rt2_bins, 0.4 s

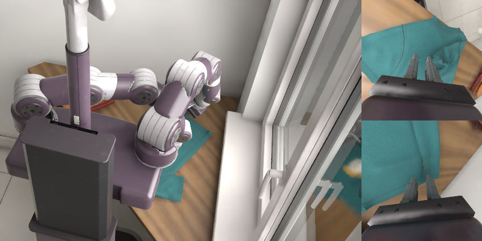R 505 -209 50, 22 45 -87, 38 78 50, 24. L 213 -156 49, -14 39 -91, 46 84 29, 22. Base. Camera -857 -313 1604, 65 5 -76, 21 -97 12

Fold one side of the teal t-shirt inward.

0 110 106 155 100 141 127 189 143 135 154 128 128 128 194 128 128 128
